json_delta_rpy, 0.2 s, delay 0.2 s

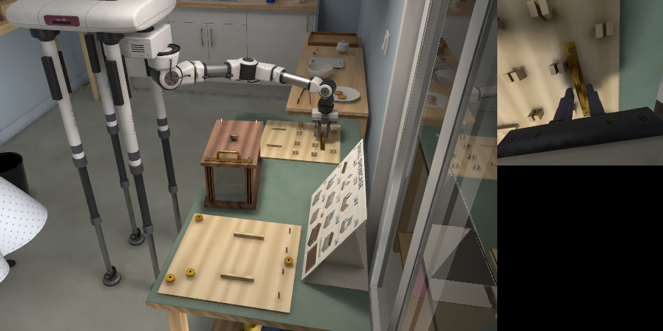R 882 175 41, 0 0 -100, 100 8 0, 24. Base. Camera 916 -1517 965, -18 82 -55, 98 21 -1

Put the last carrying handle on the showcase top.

{"arm": {"grip": 0.00}}
